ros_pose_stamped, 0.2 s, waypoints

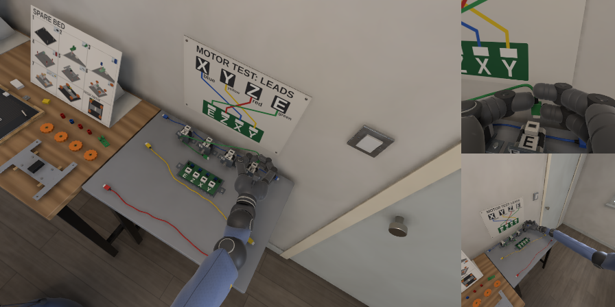R 1004 -513 107, 98 13 -12, 12 -99 -4, 2, tips 0 -17 159, 15 2 159, -15 14 161. Base. Camera 493 -522 838, 54 12 -83, 43 -89 15
pose: {position: {x: 1.0038, y: -0.5126, z: 0.1071}, orientation: {x: -0.749, y: -0.034, z: -0.660, w: 0.054}}
gripper: {position: 0.0021}
thumb: {thumb_x: 0.0000, thumb_y: -0.0165, thumb_z: 0.1593}
index: {index_x: 0.0152, index_y: 0.0025, index_z: 0.1593}
middle: {middle_x: -0.0152, middle_y: 0.0138, middle_z: 0.1609}
base: {forward: 0.0000, left: 0.0000, turn_left: 0.000}

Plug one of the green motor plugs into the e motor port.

pose: {position: {x: 1.0045, y: -0.5123, z: 0.1060}, orientation: {x: -0.749, y: -0.033, z: -0.659, w: 0.054}}
gripper: {position: 0.0000}
thumb: {thumb_x: 0.0000, thumb_y: -0.0107, thumb_z: 0.1560}
index: {index_x: 0.0152, index_y: 0.0010, index_z: 0.1581}
middle: {middle_x: -0.0152, middle_y: 0.0081, middle_z: 0.1585}
base: {forward: 0.0001, left: 0.0000, turn_left: 0.000}
